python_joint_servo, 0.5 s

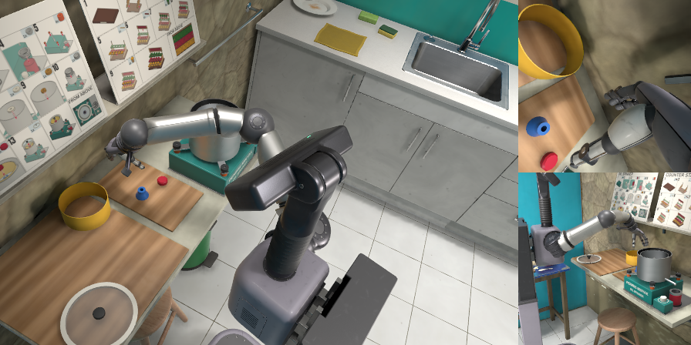R joints 122 22 59 82 -90 -64 36, 602 -63 173, -3 -34 -94, 95 27 -12, 81, tips 12 -10 103, 18 89 104, 3 89 105, -10 90 102. Torso joints 754. Base. Camera -54 388 1020, 31 -60 -74, -79 -60 16
arm.servo_j([2.129, 0.382, 1.028, 1.424, -1.576, -1.109, 0.626])
arm.gripper.move(0.081)
arm.move_thumb(0.012, -0.010, 0.103)
arm.move_index(0.018, 0.089, 0.104)
arm.move_middle(0.003, 0.089, 0.105)
arm.move_ring(-0.010, 0.090, 0.102)
torso.move(0.754)
base.move(0.000, 0.000, 0.000)

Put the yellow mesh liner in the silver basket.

arm.servo_j([1.881, -0.025, 1.054, 0.958, -1.561, -1.060, 0.607])
arm.gripper.move(0.080)
arm.move_thumb(0.012, -0.011, 0.103)
arm.move_index(0.018, 0.088, 0.104)
arm.move_middle(0.003, 0.089, 0.104)
